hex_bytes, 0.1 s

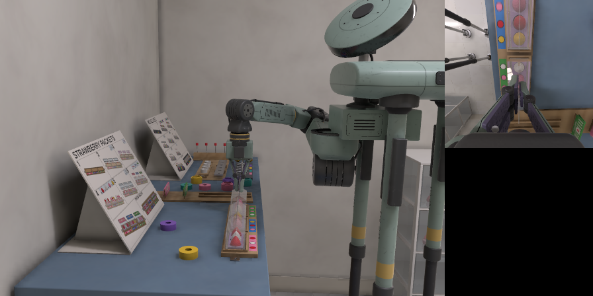R 56 347 1334, 0 100 0, -100 0 7, 1. Base. Camera 447, 0 16 99, 100 -1 0

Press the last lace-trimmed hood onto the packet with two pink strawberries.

803802821800800800FFE800800800
